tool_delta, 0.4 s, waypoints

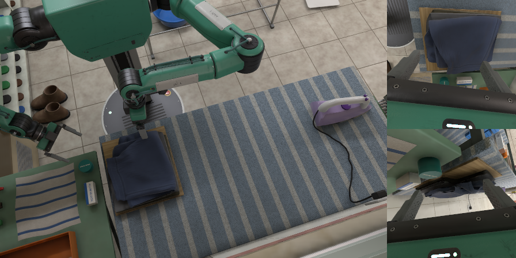R -512 1125 382, 75 62 -22, 29 0 96, 110. L -188 934 413, 2 99 -14, 16 -14 -98, 110. Base. Camera 2037, -1 93 38, 100 1 0

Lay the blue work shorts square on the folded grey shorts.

R500500500500500500500 L530521483515500500500 B500500500
